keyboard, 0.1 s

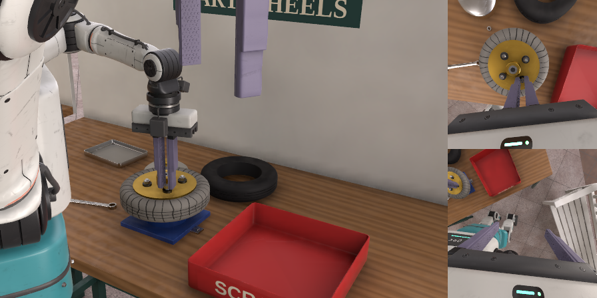R -7 128 522, 0 100 0, 44 0 -90, 128. L -119 498 994, 0 100 0, 97 0 -24, 12. Base. Camera 620, 0 39 92, 100 -1 0

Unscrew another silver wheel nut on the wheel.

L> q13 x12
